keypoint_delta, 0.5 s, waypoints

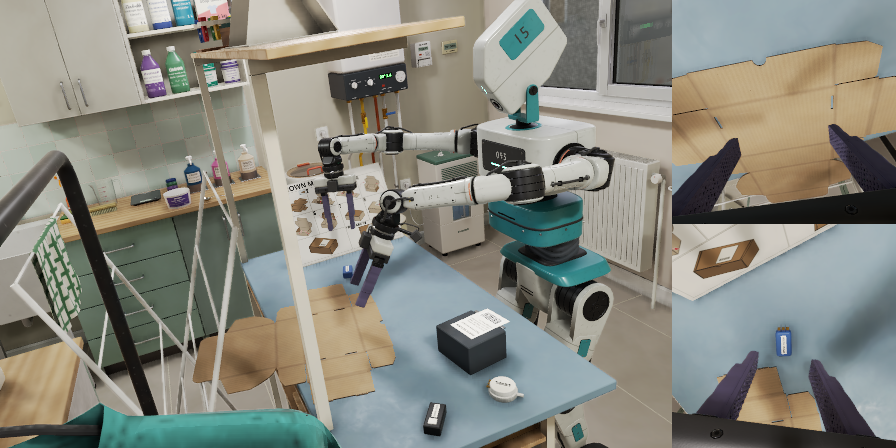R -72 607 1568, 0 99 -13, 98 -3 -21, 64. L -37 649 1194, -47 88 -4, 8 0 -100, 110. Base. Camera 773, -5 36 93, 99 15 0

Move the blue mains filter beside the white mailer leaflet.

R499594450498500516501505546 L442569514500496494489497493
